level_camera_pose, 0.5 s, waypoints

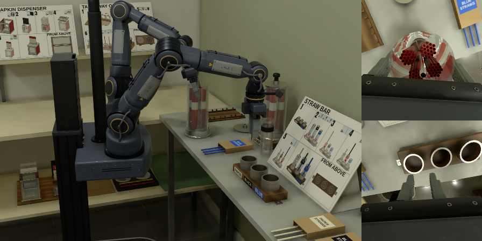R 262 620 1627, 0 100 0, 19 0 -98, 30. L 77 594 2076, 30 95 -3, -9 0 -100, 99. Base. Camera 799, 0 33 94, 100 0 0
R566655657500600500519500402030 L519648769530595497491500400099 B500500500

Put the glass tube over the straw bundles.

R565655657 L519648769530595497491500400110
